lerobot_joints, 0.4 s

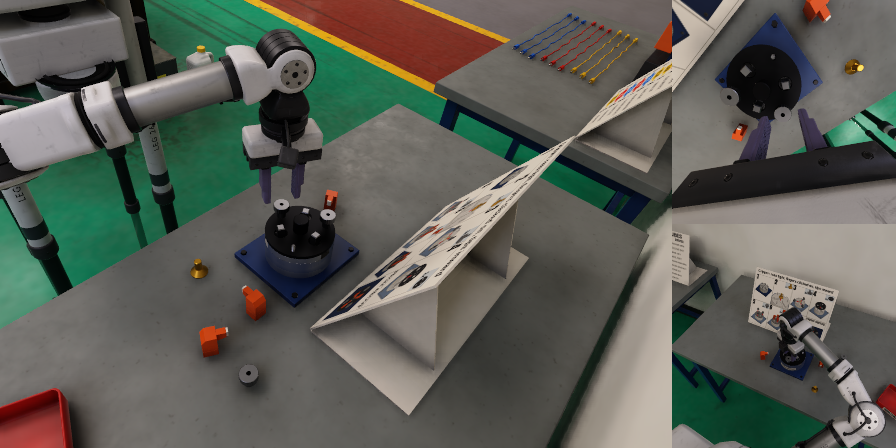R joints 41 115 -70 104 -60 101 93, 650 133 977, 1 0 -100, -39 -92 0, 39. Torso joints 466. Base. Camera 1065 -232 1467, -44 55 -71, 70 70 12
{"j1.pos": 41.3, "j2.pos": 115.4, "j3.pos": -69.9, "j4.pos": 104.1, "j5.pos": -60.4, "j6.pos": 101.2, "j7.pos": 93.1, "grip.pos": 36, "t1.pos": 466.3, "forward.pos": 0.0, "left.pos": 0.0, "turn_left.pos": 0.0}

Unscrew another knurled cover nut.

{"j1.pos": 41.0, "j2.pos": 115.7, "j3.pos": -70.2, "j4.pos": 104.7, "j5.pos": -60.2, "j6.pos": 100.6, "j7.pos": 96.1, "grip.pos": 36, "t1.pos": 465.6, "forward.pos": -0.1, "left.pos": 0.1, "turn_left.pos": 0.0}
